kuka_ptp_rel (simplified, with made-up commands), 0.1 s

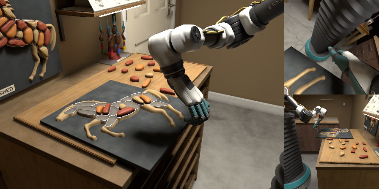R joints -6 51 116 77 -103 -92, 292 -367 72, 10 -18 -98, -46 86 -20, 0, tips 64 96 80, 23 81 105, 5 84 111, -13 78 106, -32 69 91. Torso joints 443. Base. Camera 700 91 471, -44 -76 -47, -86 51 -1

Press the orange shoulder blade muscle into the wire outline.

PTP_REL {A1 -0.08, A2 0.04, A3 0.20, A4 0.00, A5 0.04, A6 0.15}
SET_base({forward 0.9, left -2.3, turn_left 0.22})
